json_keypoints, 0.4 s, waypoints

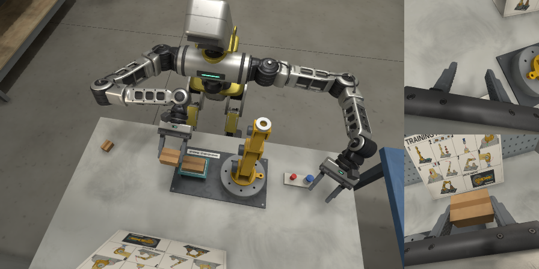R 484 -70 233, 87 -2 -50, -2 -100 0, 64. L 481 464 151, 61 -36 -71, -50 -87 0, 54. Base. Camera 778 112 973, -48 -11 -87, -20 98 -1
{"right": {"points": [380.2, -68.6, 292.9, 484.9, -28.4, 232.9, 483.5, -112.5, 233.0]}, "left": {"points": [407.0, 506.5, 236.1, 461.9, 431.6, 151.5, 499.1, 495.9, 151.3]}, "base": [0.0, 0.0, 0.000]}

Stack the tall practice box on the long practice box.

{"right": {"points": [381.0, -68.5, 292.6, 485.6, -33.4, 232.5, 484.2, -107.6, 232.5]}, "left": {"points": [407.7, 506.4, 235.6, 462.6, 431.7, 150.9, 499.7, 495.9, 150.8]}, "base": [-26.6, 0.8, 0.003]}
